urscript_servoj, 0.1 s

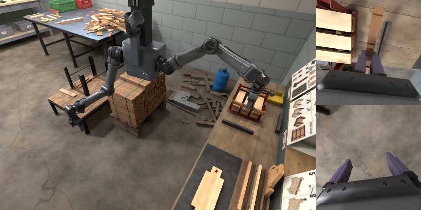R joints 20 4 12 76 0 -96 -13, 536 -357 603, 0 0 -100, 0 100 0, 94. L joints 6 132 -71 67 -45 61 -34, 86 840 1004, 0 0 -100, 99 -13 0, 17. Torso joints 270. Base. Camera 1106 679 1746, -67 -33 -66, -45 89 2
servoj([0.3440, 0.0746, 0.2087, 1.3231, -0.0011, -1.6746, -0.2202]) # right
rq_move(0) # right
servoj([0.1033, 2.3097, -1.2368, 1.1637, -0.7777, 1.0670, -0.6019]) # left
rq_move(210) # left
set_torso([0.270])
set_base([0.000, 0.000, 0.0000])

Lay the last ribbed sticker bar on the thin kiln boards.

servoj([0.3437, 0.0752, 0.2072, 1.3232, -0.0008, -1.6748, -0.2193]) # right
servoj([0.1815, 2.3182, -1.3688, 1.1510, -0.7548, 1.0818, -0.6580]) # left
rq_move(255) # left
set_base([0.000, 0.000, 0.0002])
